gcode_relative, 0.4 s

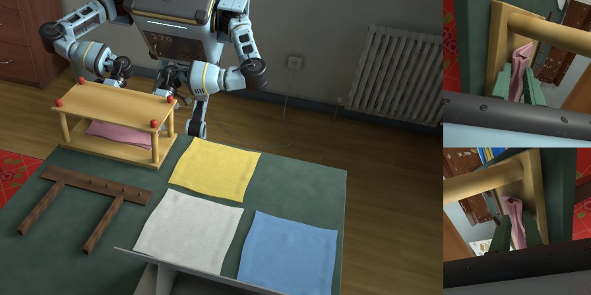R 596 -103 43, 89 -2 -46, -46 1 -89, 20. L 599 97 45, 89 -2 -46, 46 -1 89, 20. Base. Camera 1726 567 981, -75 -15 -65, -25 97 7

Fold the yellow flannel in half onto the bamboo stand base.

T1 G91 G1 X-5.9 Y0.4 Z1.1 A0.0 B0.0 C0.0 S20.1
T2 G91 G1 X-5.8 Y0.6 Z1.2
